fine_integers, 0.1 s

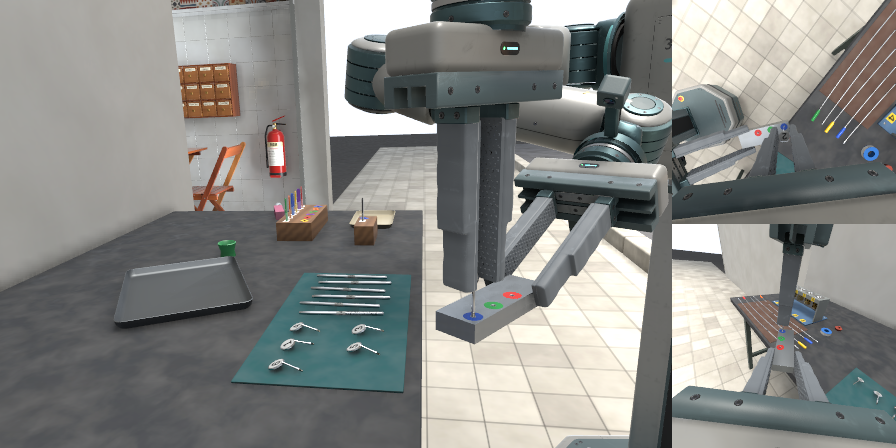R 659 -10 161, 90 0 -43, 0 -100 0, 36. L 743 -1 197, -1 0 -100, 100 -10 -1, 20. Camera 1046 198 322, -63 -74 -24, -75 66 -4
65860,-997,16052,-26543,-15,-16721,3559,74323,-107,19741,-23205,-21095,69,2046

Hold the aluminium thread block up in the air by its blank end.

65875,-1046,16165,-26491,50,-16816,2610,74351,-75,19656,-23199,-21095,38,29
